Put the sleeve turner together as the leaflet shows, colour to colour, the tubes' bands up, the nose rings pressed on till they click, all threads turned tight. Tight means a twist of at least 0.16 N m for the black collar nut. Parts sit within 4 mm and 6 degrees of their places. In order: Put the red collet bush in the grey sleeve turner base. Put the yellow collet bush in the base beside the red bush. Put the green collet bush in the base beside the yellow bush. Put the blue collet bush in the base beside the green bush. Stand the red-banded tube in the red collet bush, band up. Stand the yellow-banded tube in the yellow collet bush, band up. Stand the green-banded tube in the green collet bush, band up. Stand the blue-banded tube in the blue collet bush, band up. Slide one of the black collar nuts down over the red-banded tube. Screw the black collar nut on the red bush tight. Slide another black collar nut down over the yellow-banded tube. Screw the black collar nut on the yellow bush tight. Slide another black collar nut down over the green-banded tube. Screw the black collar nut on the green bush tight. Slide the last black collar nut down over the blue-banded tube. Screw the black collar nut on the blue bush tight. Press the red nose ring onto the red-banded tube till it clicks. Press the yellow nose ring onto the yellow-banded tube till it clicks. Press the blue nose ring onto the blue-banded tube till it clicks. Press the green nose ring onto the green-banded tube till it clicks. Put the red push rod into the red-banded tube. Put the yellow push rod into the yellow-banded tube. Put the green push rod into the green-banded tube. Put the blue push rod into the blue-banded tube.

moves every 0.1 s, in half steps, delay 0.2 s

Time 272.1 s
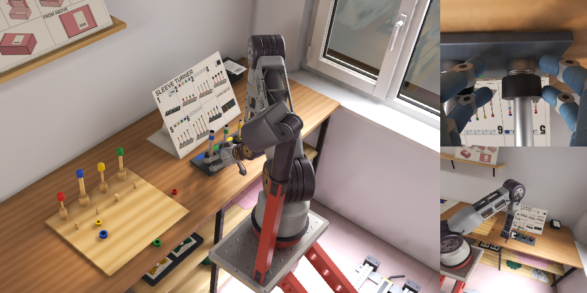C541 R522843631450570550429500429052t518466646i518534647m482538647r482467646e552704605

Rm500498500
hold
Rm500501500
hold
R496500499m500501500
R486500495
R483500488
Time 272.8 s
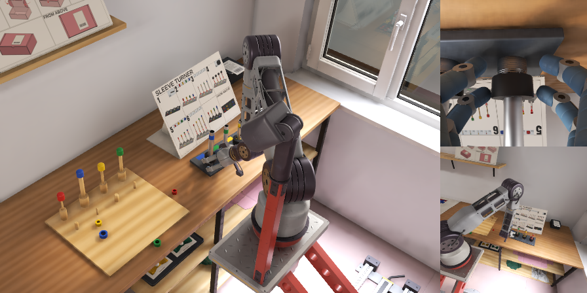C541 R520843629450571550429500430052t518466646i518534647m482533647r482466646e549704604

R497500478
R511500470r500505500
R516500463r500509500
R518502473r500510500
R538502513r500512499
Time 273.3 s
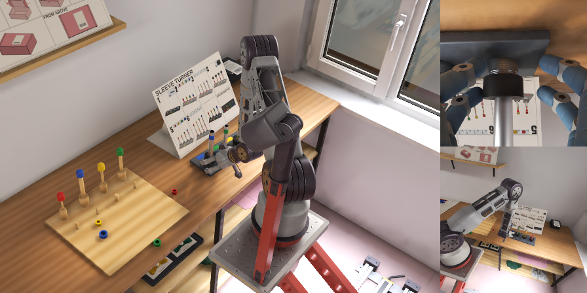C541 R519843626450570551429500430052t518466646i518534647m482534647r482459647e547704604

R550502545r500511499
R523498544r500503499
R485500522r500497500
R465500519
R465500517
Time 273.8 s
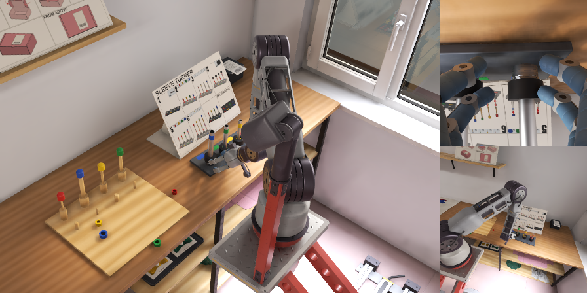C541 R527843629450571550429499430052t518466646i518534647m482536647r482470646e556704606

R462500497m500495499
R467500475
R489500464m500497500
R510500467m500500501
R515500461r500508499
